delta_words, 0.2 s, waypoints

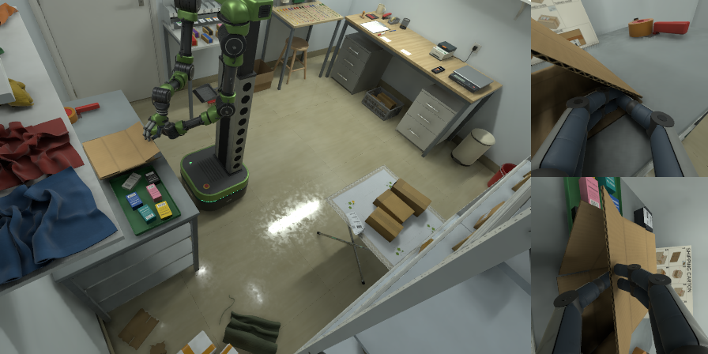R -427 1153 1104, -41 56 -72, -47 -81 -36, 0, tips 0 -13 143, 12 0 144, -12 2 144. L -556 1311 1291, -94 31 -13, -5 25 97, 0, tips 0 4 144, 12 -4 146, -12 -9 146. Base. Camera 1333, 13 77 62, 99 -16 0

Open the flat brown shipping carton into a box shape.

R left 16 up 11 away 25 tipnear 4 ccw 1 tipleft 4t500528483i500482490m500479488 L right 1 down 10 tipaway 1 tipright 1t500499500i500500500m500505499 B500500500
